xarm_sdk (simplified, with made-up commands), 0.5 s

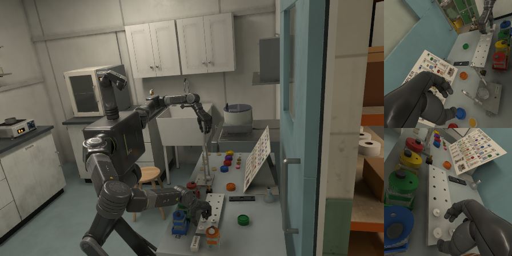R 421 -142 70, 0 0 -100, 50 87 0, 47, tips 15 16 125, 24 78 125, 7 78 125, -10 40 66, -21 39 60. L 351 415 303, 0 0 -100, -77 64 0, 27, tips 15 -26 125, 24 -67 125, 6 -68 125, -10 -40 66, -21 -39 60. Base. Camera 704 -1139 867, -25 91 -32, 97 23 -10
right.set_servo_cartesian([420.9, -141.7, 69.7, -179.9, -0.1, 150.2])
right.set_gripper_position(412)
right.move_thumb(15.4, 16.2, 124.6)
right.move_index(23.8, 77.6, 125.1)
right.move_middle(6.7, 78.0, 125.1)
right.move_ring(-9.8, 40.2, 66.2)
right.move_little(-21.1, 38.7, 59.9)
left.set_servo_cartesian([351.3, 415.0, 303.1, -179.9, -0.2, -129.9])
left.set_gripper_position(237)
left.move_thumb(14.7, -25.9, 124.8)
left.move_index(24.0, -67.4, 125.4)
left.move_middle(6.2, -67.8, 124.9)
left.move_ring(-9.5, -39.9, 65.8)
left.move_little(-21.1, -39.3, 59.7)
base.move(0.0, 0.0, 0.0)

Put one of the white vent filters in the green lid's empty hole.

right.set_servo_cartesian([420.3, -141.8, 66.7, -179.9, 0.0, 150.4])
right.set_gripper_position(416)
right.move_middle(6.6, 78.1, 125.1)
right.move_ring(-9.9, 40.3, 65.6)
right.move_little(-20.9, 38.7, 59.9)
left.set_servo_cartesian([351.3, 415.4, 302.8, -179.9, -0.2, -129.9])
left.set_gripper_position(239)
left.move_thumb(14.8, -25.9, 124.8)
left.move_ring(-9.6, -39.8, 65.7)
left.move_little(-20.9, -39.4, 59.8)
base.move(0.0, -0.1, 0.0)
